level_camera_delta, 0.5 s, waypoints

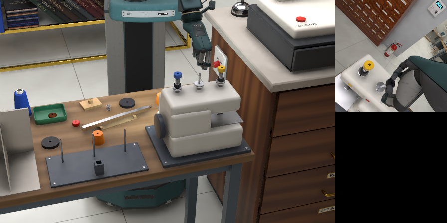R 115 813 1465, -3 99 9, 33 10 -94, 8, tips 18 31 106, 18 63 107, 7 44 63. Camera 1090, 1 56 83, 100 -2 0

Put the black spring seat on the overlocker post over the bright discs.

R499517488501501500492t500504499i501497498m500500500
